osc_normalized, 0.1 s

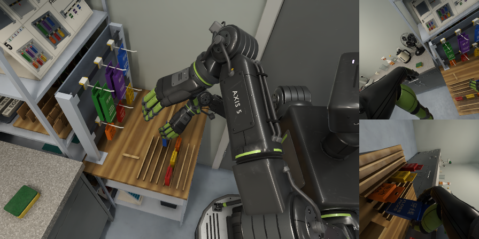R 449 -301 141, 68 -17 -71, 24 97 -1, 46, tips 15 17 124, 21 78 125, 4 78 125, -12 72 122, -28 74 109. L 422 -66 583, 0 0 -100, -100 0 0, 96, tips 15 12 123, 21 -106 124, 4 -106 125, -13 -107 122, -28 -104 102. Base. Camera 418 304 1044, -2 -59 -80, -100 -2 4

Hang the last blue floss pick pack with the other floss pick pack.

[0.039, -0.075, 0.109, -0.017, 0.033, -0.021, 0.33, 0.000, 0.000, 0.000, 0.000, 0.000, 0.000, 0.000, 0.000, 0.000, 0.000, 0.000, 0.000, 0.000, 0.000, 0.000, 0.000, 0.000, 0.000, 0.000, 0.000, 0.000, -1.00, 0.000, 0.000, 0.000, 0.000, 0.000, 0.000, 0.000, 0.000, 0.000, 0.000, 0.000, 0.000, 0.000, 0.000, 0.000, 0.000, 0.000, 0.000]
